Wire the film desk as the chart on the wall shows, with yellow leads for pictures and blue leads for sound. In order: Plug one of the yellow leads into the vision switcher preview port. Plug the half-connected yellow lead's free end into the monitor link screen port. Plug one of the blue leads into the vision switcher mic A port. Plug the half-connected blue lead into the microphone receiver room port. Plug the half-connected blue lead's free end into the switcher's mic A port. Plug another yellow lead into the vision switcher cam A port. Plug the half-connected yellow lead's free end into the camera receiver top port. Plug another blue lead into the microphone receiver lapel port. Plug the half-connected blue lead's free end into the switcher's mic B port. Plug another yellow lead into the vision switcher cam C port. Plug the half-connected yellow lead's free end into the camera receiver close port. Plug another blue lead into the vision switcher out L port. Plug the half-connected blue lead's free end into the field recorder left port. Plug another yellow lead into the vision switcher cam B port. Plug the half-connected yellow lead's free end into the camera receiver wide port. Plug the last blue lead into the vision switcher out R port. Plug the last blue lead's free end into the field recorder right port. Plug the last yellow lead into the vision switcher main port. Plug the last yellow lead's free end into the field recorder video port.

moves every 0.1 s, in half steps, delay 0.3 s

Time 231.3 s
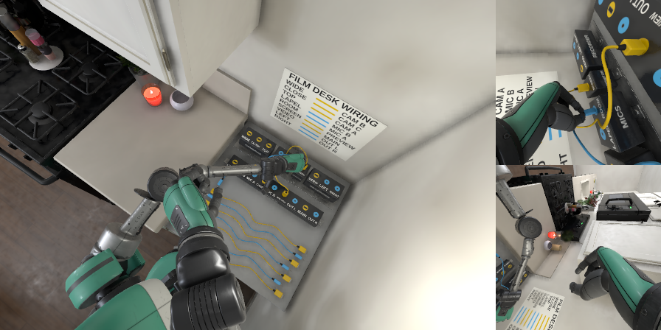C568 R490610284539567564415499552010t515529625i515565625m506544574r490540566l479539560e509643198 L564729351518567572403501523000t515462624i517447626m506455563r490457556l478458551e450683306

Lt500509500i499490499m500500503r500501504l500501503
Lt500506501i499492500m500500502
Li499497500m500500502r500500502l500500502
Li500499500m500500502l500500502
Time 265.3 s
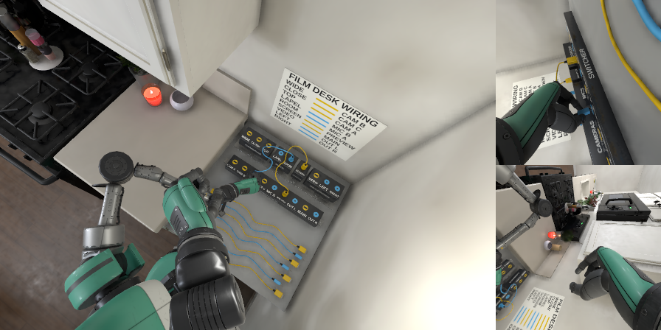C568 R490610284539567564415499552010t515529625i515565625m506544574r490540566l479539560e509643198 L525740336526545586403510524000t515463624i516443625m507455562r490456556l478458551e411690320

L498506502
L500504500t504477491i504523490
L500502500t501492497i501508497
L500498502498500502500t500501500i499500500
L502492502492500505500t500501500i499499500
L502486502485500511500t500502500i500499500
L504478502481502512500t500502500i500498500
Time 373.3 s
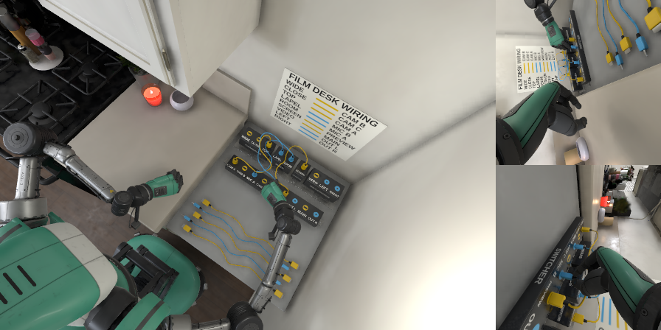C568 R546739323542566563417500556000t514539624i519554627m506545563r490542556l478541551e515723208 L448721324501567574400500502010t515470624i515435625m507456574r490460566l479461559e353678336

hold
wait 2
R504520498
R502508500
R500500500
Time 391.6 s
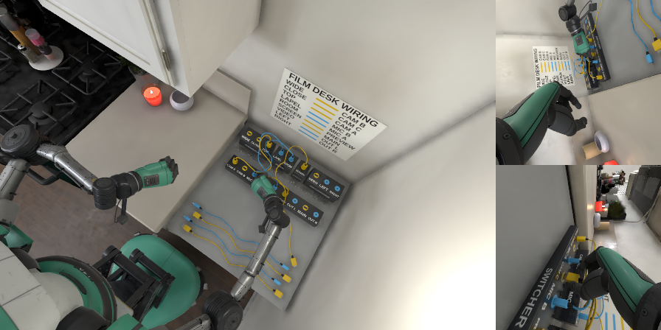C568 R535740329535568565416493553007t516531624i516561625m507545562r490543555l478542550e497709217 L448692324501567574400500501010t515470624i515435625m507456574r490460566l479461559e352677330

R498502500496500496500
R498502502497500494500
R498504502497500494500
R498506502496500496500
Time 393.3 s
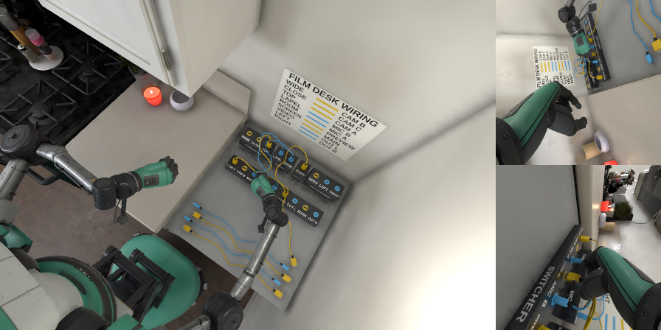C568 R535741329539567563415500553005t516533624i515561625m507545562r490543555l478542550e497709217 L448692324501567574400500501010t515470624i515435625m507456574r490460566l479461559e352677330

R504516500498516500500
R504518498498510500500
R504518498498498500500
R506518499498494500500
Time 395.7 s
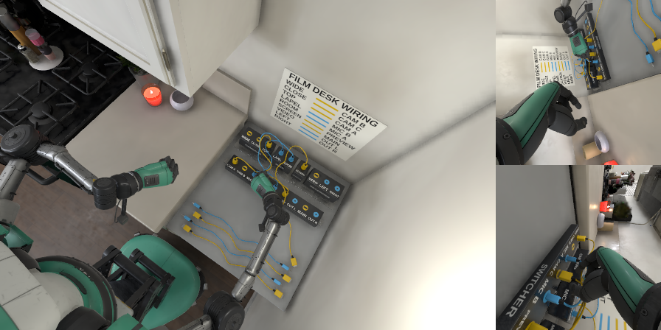C568 R536737330540567563415501553013t516528624i515567626m507543571r490541561l478539555e498708217 L448692324501567574400500501010t515470624i515435625m507456574r490460566l479461559e352677330

R502500502500502498500r500500501
R502502502500504500500t499501501i500496500
Rt499504501i500494500
Ri500493500
Rt500506500i501493500
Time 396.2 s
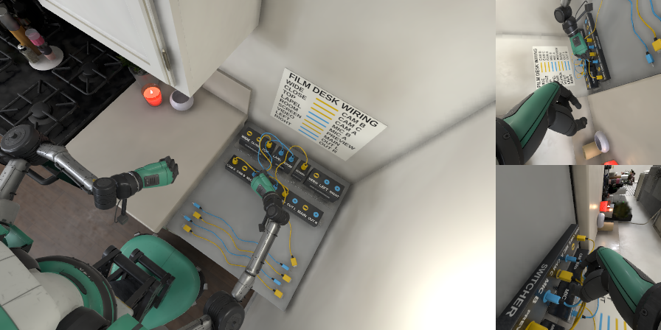C568 R536737330541567562415502553013t516528624i515567626m506543574r490541566l479539559e498708217 L448692324501567574400500501010t515470624i515435625m507456574r490460566l479461559e352677330

Rt500506500i501493500
Rt500506500i501493500
Rt500506499i501493499
Rt500507499i500496499
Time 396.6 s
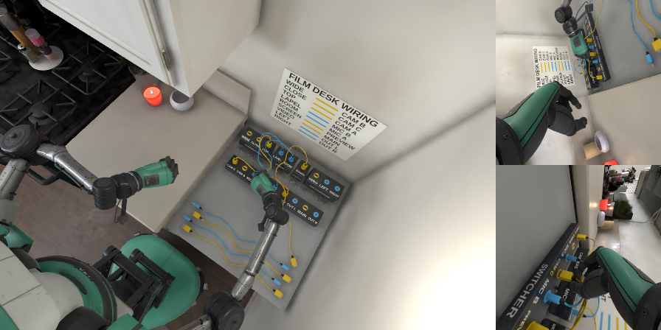C568 R536737330541567562416501554005t515532625i516559626m507544574r490540566l479539559e498708217 L448692324501567574400500501010t515470624i515435625m507456574r490460566l479461559e352677330

R502500500t501506498i501493498
Rt501511497i502488496m500500498r500500498l500500498
R500500500t502516494i503481493m500500497r500500497
Rt502517494m500500497r500500497l501500497
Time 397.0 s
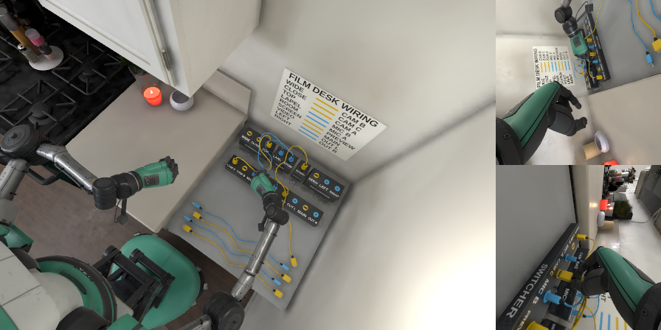C568 R536737330541567562416501554000t515536625i516555626m507544574r490540566l479539559e498708217 L448692324501567574400500501010t515470624i515435625m507456574r490460566l479461559e352677330

Rm500500497r500500497
Rt501512496i502486495m500500497r500500497l501501498
Rt501508498i502490497m500500497r500500497l500500498
R500504498m500500497r500500497l500500498
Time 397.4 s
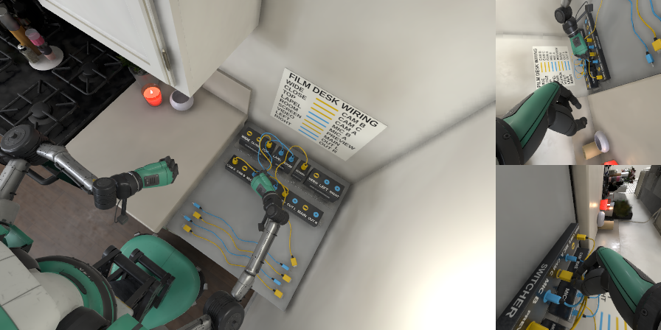C568 R536737330541567562416501554000t515538625i516554626m507544571r490540563l479539557e498708217 L448692324501567574400500501010t515470624i515435625m507456574r490460566l479461559e352677330

R500506498m500500497r500501498l500501498
R500510496t501511497i501489497
R502516496t502512496i502488496m500501498r500501498l500501499
R504518498t502514495i502486495m500501498l500501498
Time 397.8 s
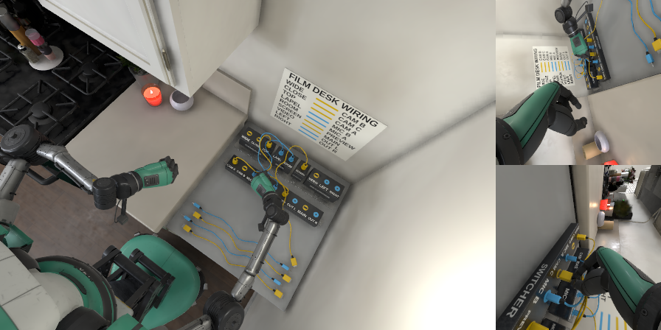C568 R536737330541567562416501554000t514536625i517553626m507544567r490540559l479540554e498708217 L448692324501567574400500501010t515470624i515435625m507456574r490460566l479461559e352677330

R506522499498500500500t503515495i503484494m500501498r500501498
R508528499t503516495i503483494
R508530497t503517494i503481493m500500499r500501499
R508532497
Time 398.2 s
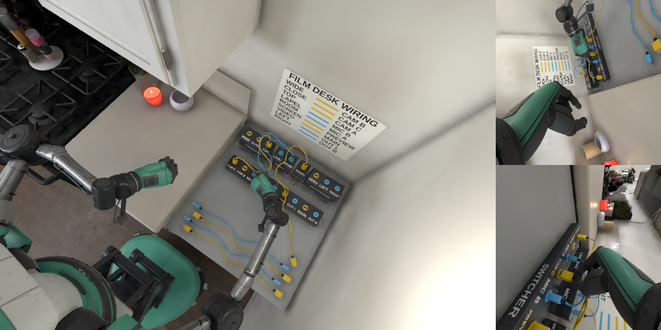C568 R536738329541566563416501554000t513537625i516554626m507545564r490541557l478541552e498709216 L448691324501567574400500501010t515470624i515435625m507456574r490460566l479461559e352677330

R508534497
R510536495t500517494
R509538491
R511538491
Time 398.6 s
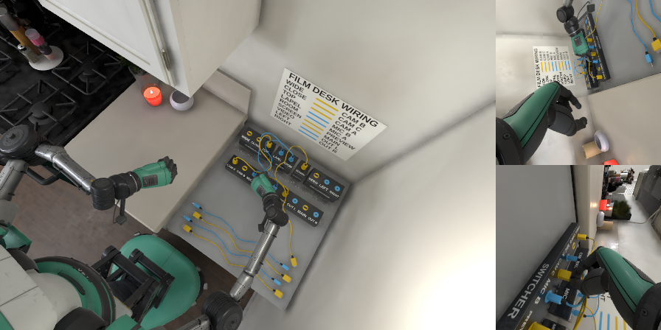C568 R536738330541565564416500554000t517538625i523553626m507545563r490542556l478542551e497709217 L447691324501567574400500501010t515470624i515435625m507456574r490460566l479461559e352677330

R513538491
hold
hold
R508524495
R504512496
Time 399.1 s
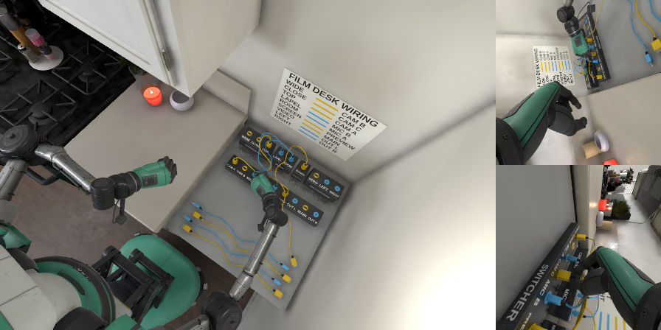C568 R536738330541565564416500554000t517538625i523553626m507545563r490542556l478542551e497709217 L447691324501567574400500501010t515470624i515435625m507456574r490460566l479461559e352677330

R502502498
R500496500
hold
R500500498t498517494i495483493
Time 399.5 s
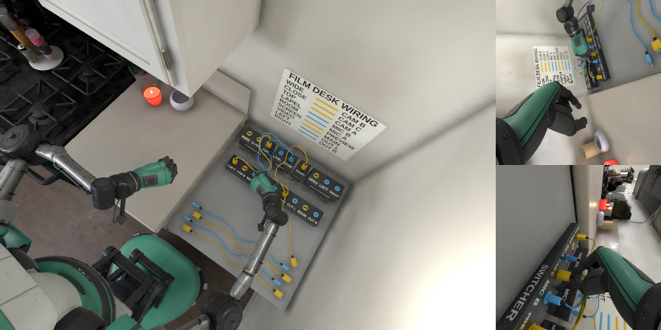C568 R536738330541566563416500554000t518537625i524553626m507545563r490542556l478542551e497709217 L448692324501567574400500501010t515470624i515435625m507456574r490460566l479461559e352677330

Rt497510496i494489495m500499502r500500502l500499501
Rt497498498i492502499m500500506r500499504l501498505
Rt497491499i493514500m500499510r499499506
Rt498489500i497516499m500499508r500499504l500499506
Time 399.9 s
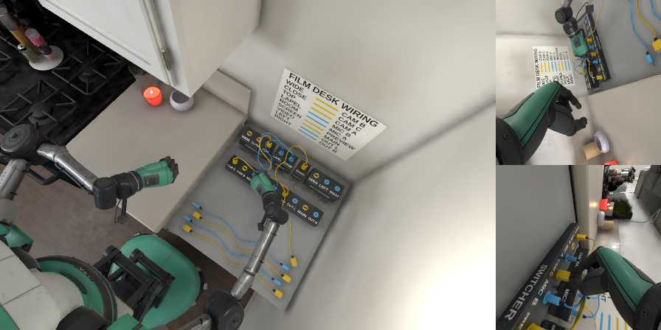C568 R536738331541567562416501555000t519537625i525552626m507545563r490542556l478542551e498708217 L448692324501567574400500502010t515470624i515435625m507456574r490460566l479461559e353677331

Rt499491500i497514499m500500505
Ri498505499r500500502l500500502
Rt500499500i499501500l501500501
R498500498r500500502e504496494
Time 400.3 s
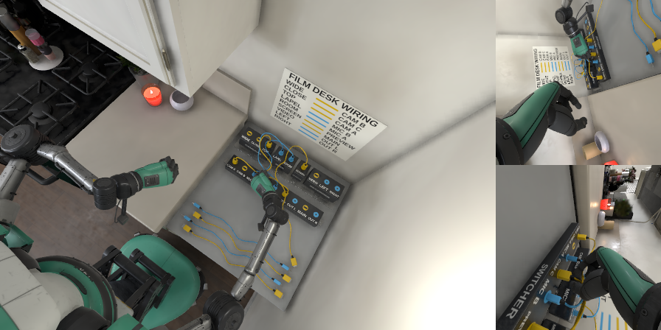C568 R536738330541567562416501555006t516531624i517560626m507544571r490541561l479540556e498708217 L449692324501567574400500502010t515470624i515435625m507456574r490460566l479461559e353677330

R493494489r500500502
R488486479i500499500
R482478472r500499501
R482472472r500499501
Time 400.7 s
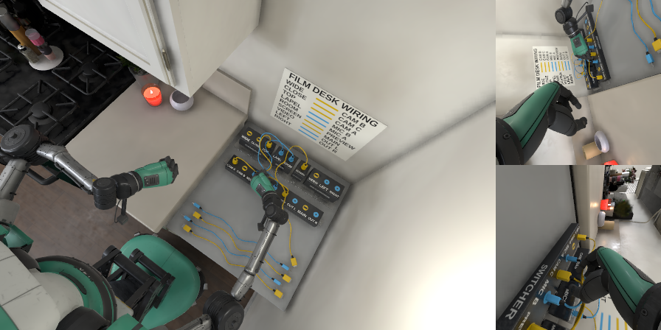C568 R536738330541567562416501554017t515525624i515569625m507544574r490541564l479539559e498708217 L448692324501567574400500501010t515470624i515435625m507456574r490460566l479461559e352677330

R484472477502498502500
R487478483
R495486492
hold
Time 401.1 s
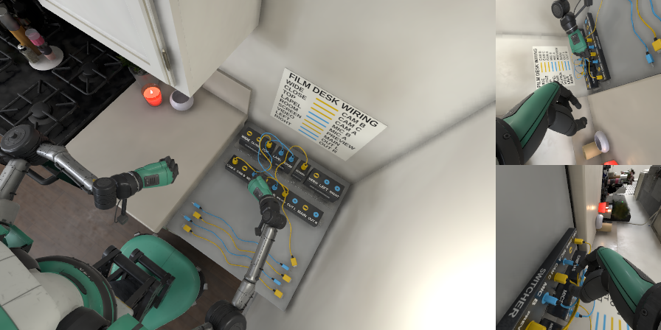C568 R532733325542567562416502555016t515525624i515568625m507544574r490540566l479539559e500708210 L448692324501567574400500501010t515470624i515435625m507456574r490460566l479461559e352677330

hold
hold
hold
R490490499
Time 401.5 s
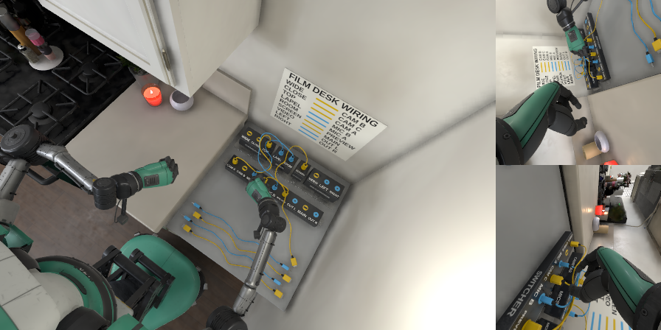C568 R531730323540567563416500554016t515525624i515568625m507544574r490540566l479539559e500708207 L448692324501567574400500501010t515470624i515435625m507456574r490460566l479461559e352677330

R482478500
R472464504
R461452505
R451440506
R443430507
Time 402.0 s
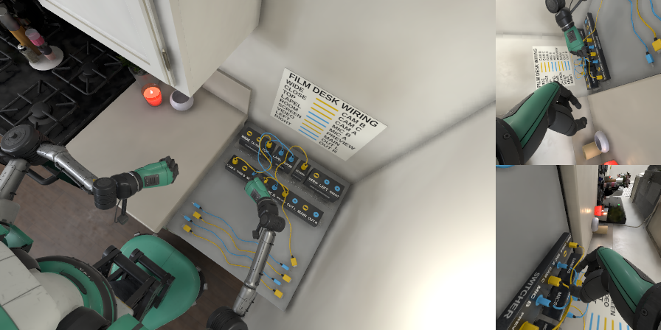C568 R529728323540567563416500554016t515525624i515568625m507544574r490540566l479539559e501708206 L448692324501567574400500501010t515470624i515435625m507456574r490460566l479461559e352677330

R437420509
R433418508
R431416508
R431416508
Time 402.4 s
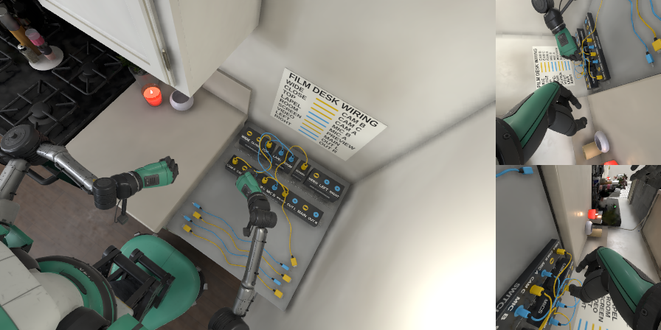C568 R519716324541566563416500554016t515525624i515568625m507544574r490540566l479539559e502706206 L448692324501567574400500501010t515470624i515435625m507456574r490460566l479461559e352677330

R431414508
R431414508
R431416508
R431416508
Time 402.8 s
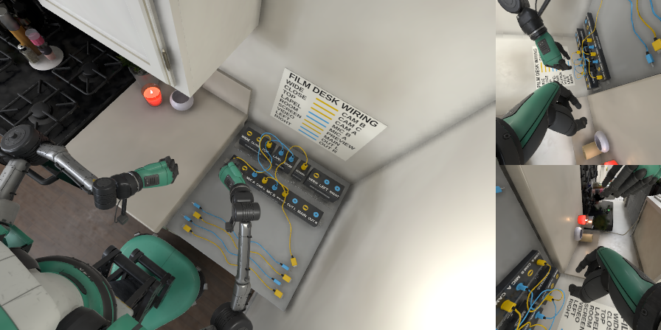C568 R505699326541566563416501554016t515525624i515568625m507544574r490540566l479539559e504701211 L448692324501567574400500501010t515470624i515435625m507456574r490460566l479461559e352677330

R433416508
R433414508
R431416508
R431416508
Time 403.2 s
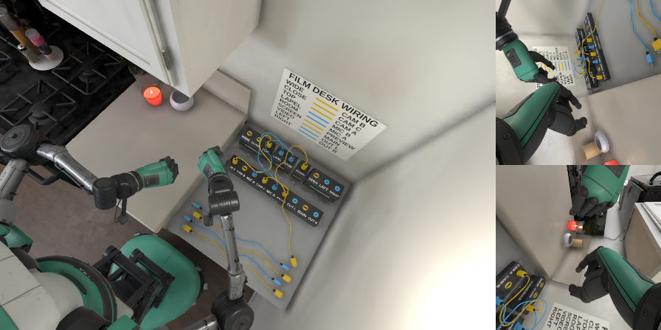C568 R491681328541567563416500554016t515525624i515568625m507544574r490540566l479539559e504695220 L448692324501567574400500501010t515470624i515435625m507456574r490460566l479461559e352677330

R431416508
R431416508
R433416508
R433416508500498500500
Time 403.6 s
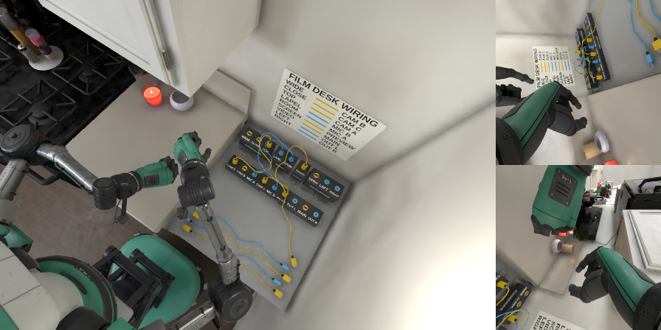C568 R476663329541567563416500554016t515525624i515568625m507544574r490540566l479539559e501685232 L448692324501567574400500501010t515470624i515435625m507456574r490460566l479461559e352677330

R431416508
R431416508
R431414508500500500500e461414529
R431416506e462406517
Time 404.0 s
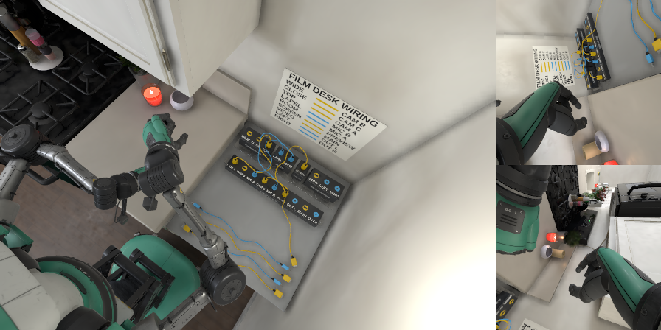C568 R462645331540567563416500554016t515525624i515568625m507544574r490540566l479539559e495672244 L448692324501567574400500501010t515470624i515435625m507456574r490460566l479461559e352677330

R435420507e456416516 Le500504500
R441424505
R447438506
R453442506
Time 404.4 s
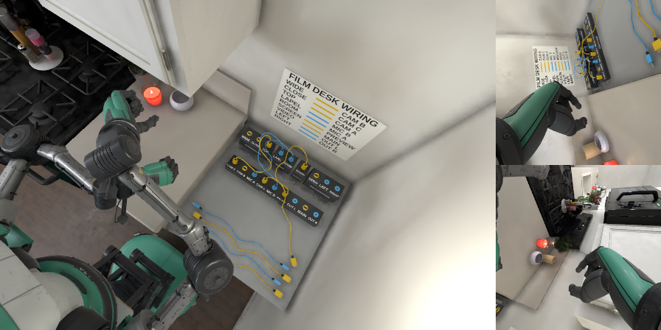C568 R447627333540567562416501554016t515525624i515568625m507544574r490540566l479539559e487654251 L448692324501568574400500501010t515470624i515435625m507456574r490460566l479461559e352677330

R463454505
R472462504
R480472502
R486482501
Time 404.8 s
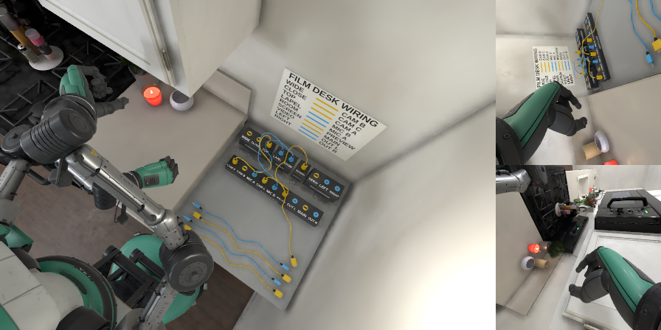C568 R436613334540567562416501554016t515525624i515568625m507544574r490540566l479539559e476641254 L448692324501568574400500501010t515470624i515435625m507456574r490460566l479461559e353677330

hold
hold
hold
R500498500
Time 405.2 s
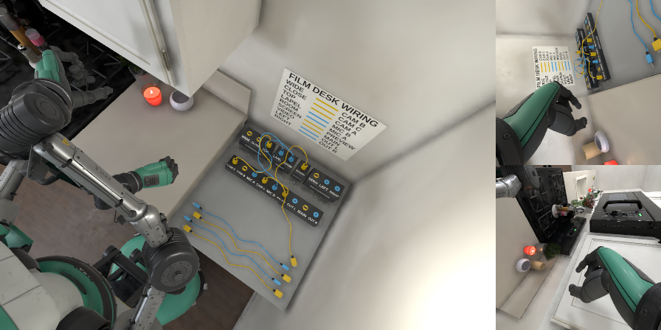C568 R431607335540567562416501554016t515525624i515568625m507544574r490540566l479539559e470635254 L448692324501567574400500501010t515470624i515435625m507456574r490460566l479461559e353677330

hold
Re491510511
Re480522522
Re474530528
Re472528526
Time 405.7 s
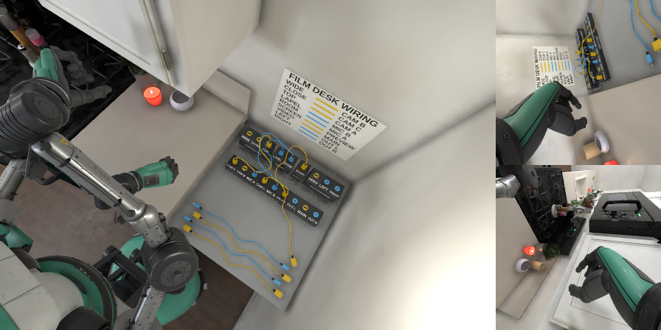C568 R431607335540567563416500554016t515525624i515568625m507544574r490540566l479539559e470635254 L448692324501567574400500501010t515470624i515435625m507456574r490460566l479461559e353677330

R500498500e476520518
Re487512509
hold
hold
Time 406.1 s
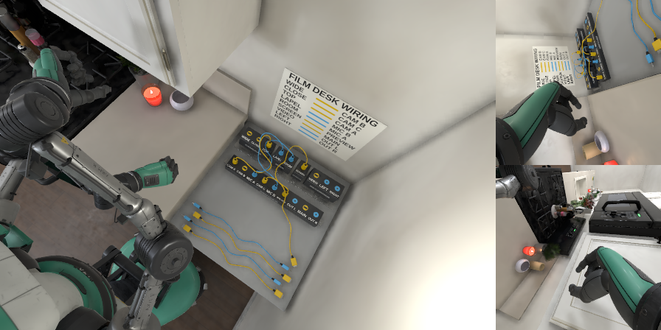C568 R431607335540567563416500554016t515525624i515568625m507544574r490540566l479539559e465640259 L448692324501567574400500501010t515470624i515435625m507456574r490460566l479461559e353677330

B501498497
B502489486
B505475471
B507461455
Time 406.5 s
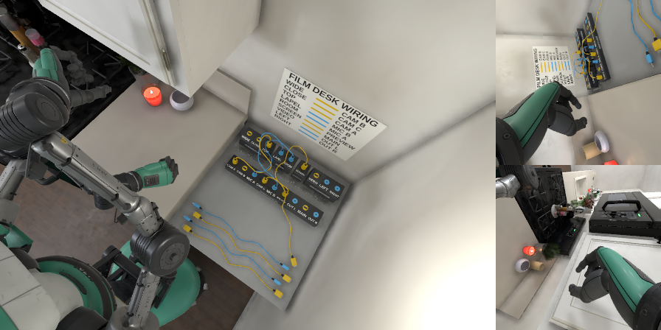C568 R431607335540567563416500554016t515525624i515568625m507544574r490540566l479539559e463641260 L448692324501567574400500501010t515470624i515435625m507456574r490460566l479461559e353677330

B509451443
B510444434
B510440429
B510440429
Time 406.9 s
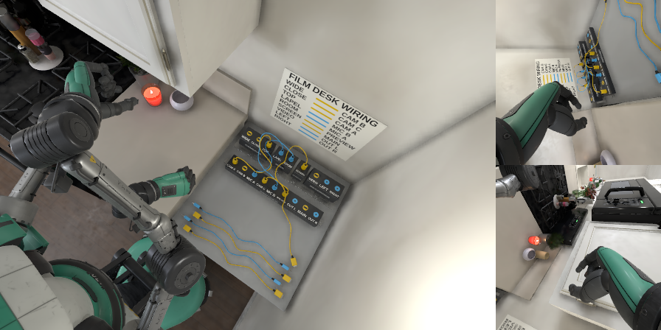C568 R451607327547567558421501562016t515525624i515568625m507544574r490540566l479539559e474641251 L468692314509568573401500511010t515470624i515435625m507456574r490460566l479461559e369677329

B509445434
B508453443
B506463455
B505475470
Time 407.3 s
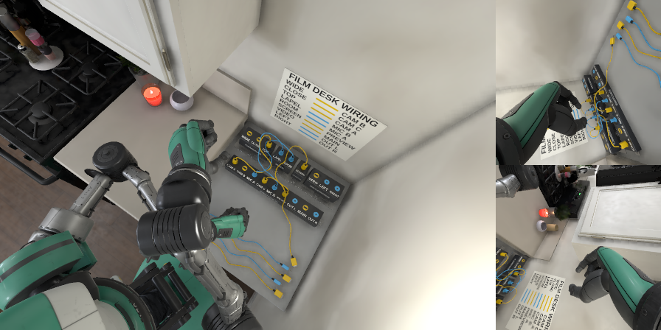C568 R497607299557567548436500577016t515525624i515568625m507544574r490540566l479539559e501641222 L510692283523568570405499531010t515470624i515435625m507456574r490460566l479461559e415677320

B503489486
hold
hold
hold
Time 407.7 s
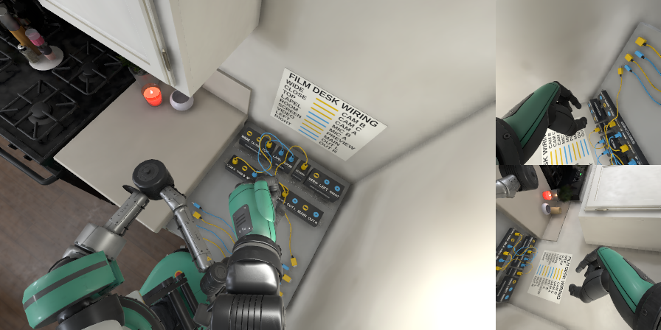C568 R519607278562567541445500583016t515525624i515568625m507544574r490540566l479539559e516641199 L530692262531567567409499542010t515470624i515435625m507456574r490460566l479461559e443677308

hold
hold
hold
hold
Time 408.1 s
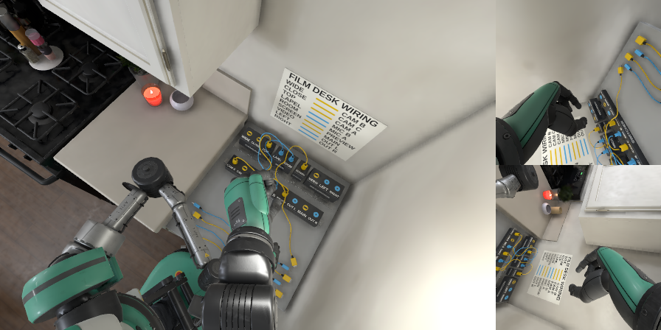C568 R517607281562567540445501584016t515525624i515568625m507544574r490540566l479539559e516641199 L528692264531568567409500542010t515470624i515435625m507456574r490460566l479461559e444677308

hold
hold
hold
L504504498492498497500t500497500i500502500
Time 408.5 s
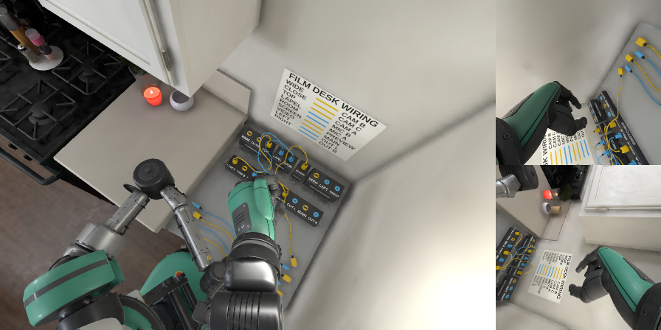C568 R518607280562567541445500584016t515525624i515568625m507544574r490540566l479539559e516641198 L529692263531567567409500542010t515470624i515435625m507456574r490460566l479461559e444677308

L510512499484496497500t500501500i500500501
L516518501474494494500
L522524502466494493500i500499500
L528530502464492493500
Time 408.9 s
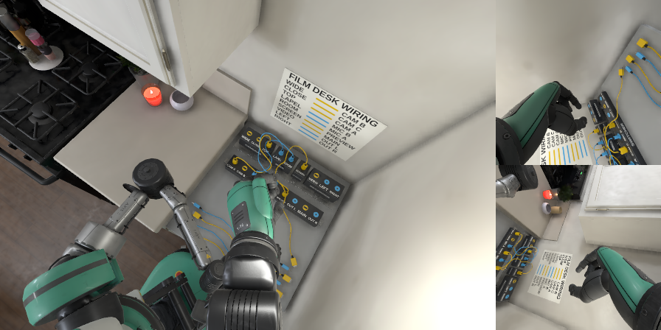C568 R518607280562567541445500584016t515525624i515568625m507544574r490540566l479539559e516641199 L530692263531570565409502541008t515469624i515436625m507456574r490460566l479461559e444678308

L532534501464492495500t500501500i500499500
L536536499462492495500
L538536499462492495500t500501500
L538538501462492497500
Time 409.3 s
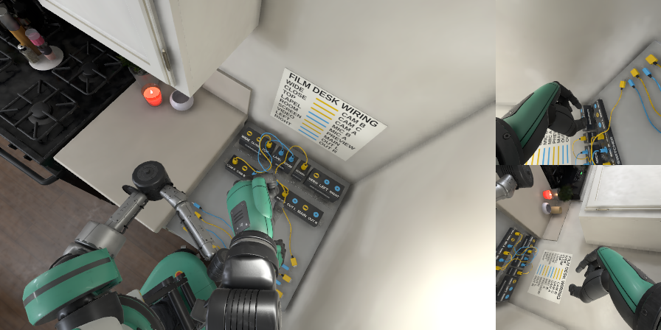C568 R517607280562567541445501584016t515525624i515568625m507544574r490540566l479539559e516641199 L535698263532582549407515534011t515471624i515435625m507456574r490460566l479461559e441684308

L538538501464494499500t500501500
L538538501464494499500
L536540501464492501500i499499500
L534540501462492503500i500499500
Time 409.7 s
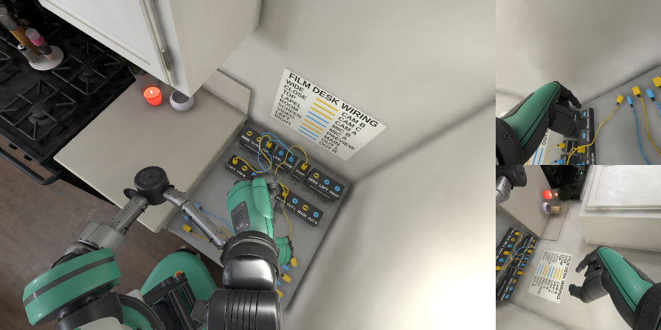C568 R518607280562567541445500584016t515525624i515568625m507544574r490540566l479539559e516641199 L543707262531591526406526523012t515472624i515434626m507456574r490460566l479461559e440691307

L534540501464492503500t500501500e503522488
L534542503464492503500i500499500e505520488
L534544503463492505500i500499500
L532546503463492507500
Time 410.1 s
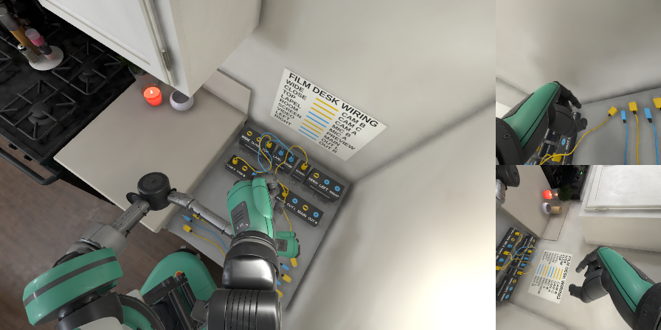C568 R518607280562567541445500584016t515525624i515568625m507544574r490540566l479539559e516641199 L551716262529596502405529511013t515473624i515434626m507456574r490460566l479461559e441697304

L528548502465492507500i500499500
L524548502465492509500
L522548502465492509500t501501500i500499500
L520544502465492511500
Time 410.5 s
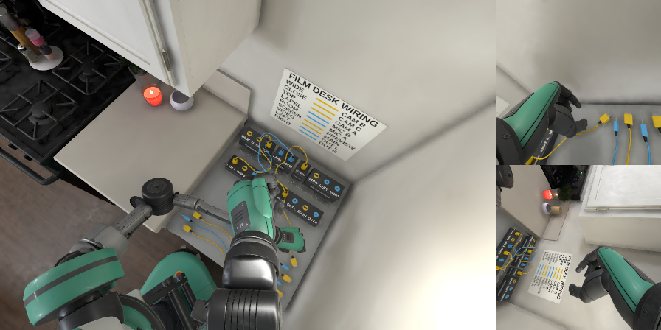C568 R518607280562567541445500584016t515525624i515568625m507544574r490540566l479539559e516641199 L558725261526594478403526498014t515474624i515433626m507456574r490460566l479461559e443701301

L516542503465492513500t500501500
L512536505467490513500
L508534503469492513500
L506526502473494512500
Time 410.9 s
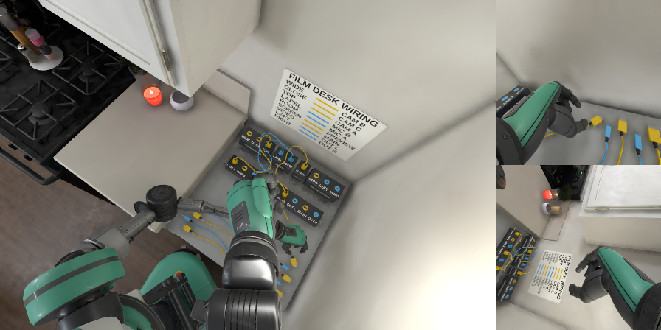C568 R518607280562567541445500584016t515525624i515568625m507544574r490540566l479539559e516641199 L562735261521587455402516487015t515474624i515432626m507456574r490460566l479461559e445706296

L504522502477494512500
L502516500487496507500
L502510500496498504500
hold
